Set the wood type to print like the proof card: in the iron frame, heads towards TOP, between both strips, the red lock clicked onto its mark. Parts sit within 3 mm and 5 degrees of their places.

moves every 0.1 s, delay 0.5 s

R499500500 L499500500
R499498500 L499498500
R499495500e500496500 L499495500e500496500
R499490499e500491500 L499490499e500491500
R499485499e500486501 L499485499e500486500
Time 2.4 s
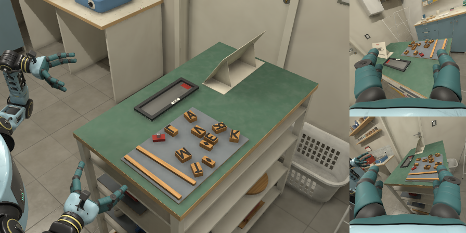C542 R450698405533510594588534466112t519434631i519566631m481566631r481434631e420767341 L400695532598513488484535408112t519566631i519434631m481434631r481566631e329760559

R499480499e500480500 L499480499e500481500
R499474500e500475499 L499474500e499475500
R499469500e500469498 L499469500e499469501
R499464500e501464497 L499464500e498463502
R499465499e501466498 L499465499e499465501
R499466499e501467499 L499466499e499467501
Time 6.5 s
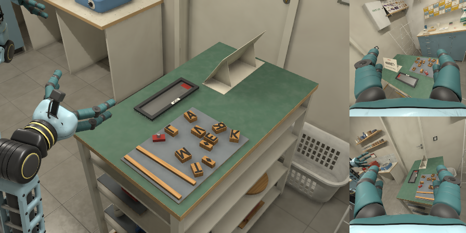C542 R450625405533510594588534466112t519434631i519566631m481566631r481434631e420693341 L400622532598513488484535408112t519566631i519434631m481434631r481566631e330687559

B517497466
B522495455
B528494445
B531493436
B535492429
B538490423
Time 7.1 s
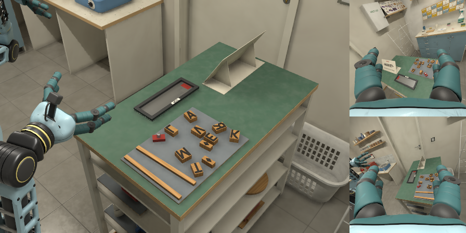C542 R451624401536510593586534462112t519434631i519566631m481566631r481434631e419693339 L406622530598512484480535409112t519566631i519434631m481434631r481566631e335687559

B540490420
B540490418
B540490418
B539490420
B537491424
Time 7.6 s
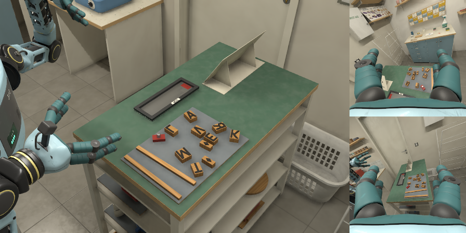C542 R458625380556510582576534445112t519434631i519566631m481566631r481434631e413693327 L442622516592513463461535415112t519566631i519434631m481434631r481566631e375687560

B534491430
B531492437
B527494446
B522496456
B516497468
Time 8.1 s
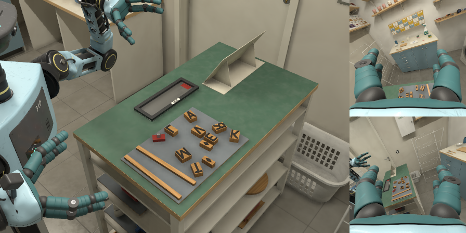C542 R459625349577510563557534425112t519434631i519566631m481566631r481434631e400693311 L482622484578513438438535430112t519566631i519434631m481434631r481566631e431687546

B510498480
hold
hold
hold
hold
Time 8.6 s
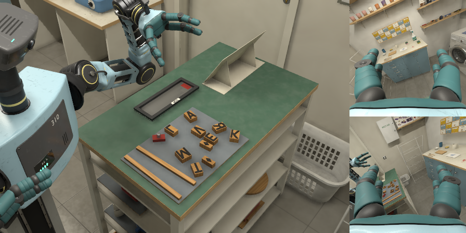C542 R454625328588510547541534415112t519434631i519566631m481566631r481434631e388693303 L504622455564513424426535443112t519566631i519434631m481434631r481566631e468687525

hold
hold
hold
hold
Lt500499500i500501500m500501500r500499500
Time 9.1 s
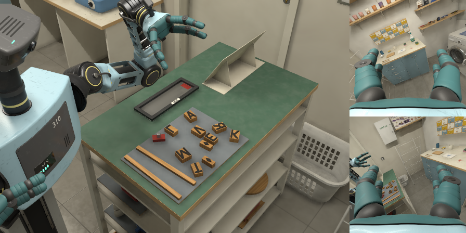C542 R452624327589510545539534414112t519434631i519566631m481566631r481434631e386693302 L505622453562512423424536445112t519566631i519434631m481434631r481566631e473687521

L499501502t500488500i500512500m500512500r500488500
L501504502501499501500
L505512506503498504500t500489500i500511500m500511500r500489500
L508521511505496506500t500489500i500511500m500511500r500489500
L514535518508493510500t500489500i500511500m500511500r500489500
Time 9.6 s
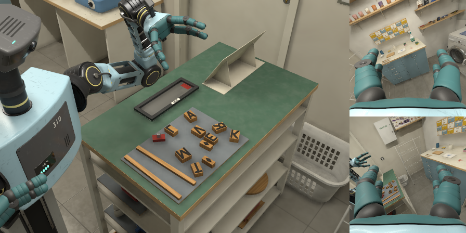C542 R453625326589510545539534414112t519434631i519566631m481566631r481434631e386693302 L506622453562513423424535445112t519566631i519434631m481434631r481566631e473687521

L519548523511491514500t500489500i500511500m500511500r500489500
L523561528514488518500t500489500i500511500m500511500r500489500
L525570530516487522500t500489500i500511500m500511500r500489500
L523576530518487524500t500489500i500511500m500511500r500489500e476516507
L520578528518487525500t500488500i500511500m500511500r500489500e471510513
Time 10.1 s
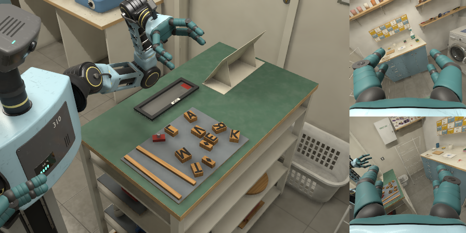C542 R453625326589510545539534414112t519434631i519566631m481566631r481434631e386693302 L507626454563517424424534444085t519550631i519449631m481449631r481551631e473688521

L515579525519487525500t500488500i500512500m500512500r500488500e466502520
L510580521519487525500t500489500i500512500m500512500r500488500e467498521
L503581516518488526500t500494500i500511500m500511500r500489500e471496518
L497581511518489526500t500496499i500506499m500506499r500494499e473490519
L490582505517490526500t500496499i500504499m500504499r500496499e477487517
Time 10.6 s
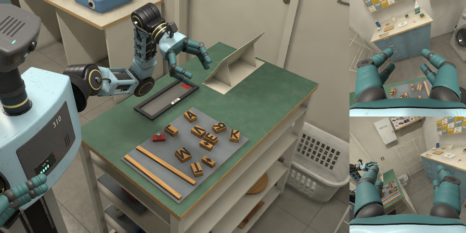C542 R453625326589510545539534414112t519434631i519566631m481566631r481434631e386693302 L517651465565546440425526439052t519533631i519464632m481464632r481536632e467697520

L484582501517490526500t500499500
L476582496516491526500i500501500m500501500r500499500
L471582492516492527500
L467583489515493526500
L465582487514493526500
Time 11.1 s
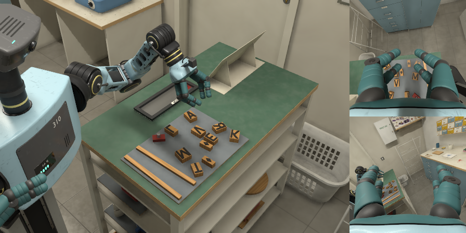C542 R453625326589510545539534414112t519434631i519566631m481566631r481434631e386693302 L520683472552577463428516432026t519520631i519478631m481478631r481522631e455698526

L465578487512494523500
L468571488510495520500e519488499
L475558491508497515500e516498495
L482545494505498510500
L489529497
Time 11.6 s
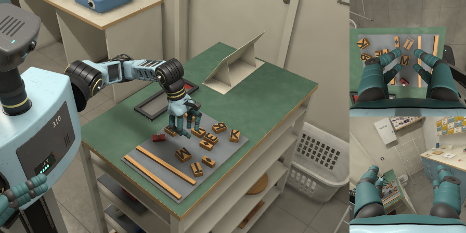C542 R453625326589510545539534414112t519434631i519566631m481566631r481434631e386693302 L510716470524596487432507427024t519520631i519480631m481480631r481520631e451692531

L494517498500500503500
L497508499500500501500
L499503500
hold
hold
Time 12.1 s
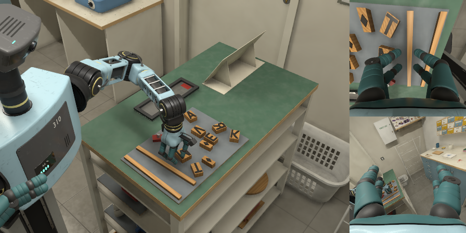C542 R453625326589510545539534414112t519434631i519566631m481566631r481434631e386693302 L500740466502600500436501424024t519520631i519480631m481480631r481520631e457688531

hold
hold
hold
L498499501
hold
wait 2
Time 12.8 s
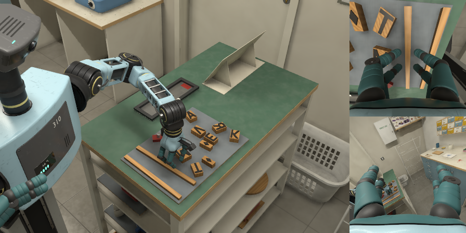C542 R453625326589510545539534414112t519434631i519566631m481566631r481434631e386693302 L499744466500600500436500423024t519520631i519480631m481480631r481520631e457690530

hold
L499502501
L499505501
L499515501
L499523501
L499531501
L499532501
L499527500
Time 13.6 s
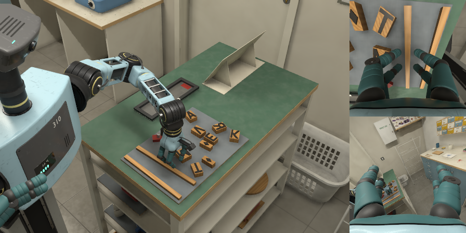C542 R453625326589510545539534414112t519434631i519566631m481566631r481434631e386693302 L499743466500600500436500423024t519520631i519480631m481480631r481520631e457689530

L499518501
L499510500
hold
hold
hold
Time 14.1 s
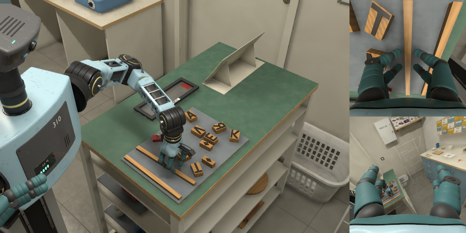C542 R453625326589510545539534414112t519434631i519566631m481566631r481434631e386693302 L499752466500600500436500423024t519520631i519480631m481480631r481520631e456692529

Lt500501500
hold
Lt500496500i500505500m500505500r500496500
L499501501
Lt500495500r500495500
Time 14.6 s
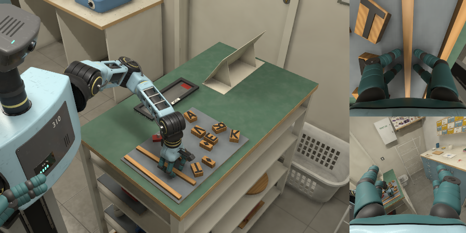C542 R453625326589510545539534414112t519434631i519566631m481566631r481434631e386693302 L499756466500600500436500424023t518519631i519480631m481480631r481520631e455694529

Lt500496500i500505500m500505500r500495500
Lt500495499i500507498m500507498r500493498
Lt500486494i500522490m500522490r500479491
Lt500481490i500529483m500529484r500472484
L499498501t500483492i500525487m500524487r500475487
L499494501t500485493i500523488m500522488r500477488
L499484501i500524488m500523488e500497502
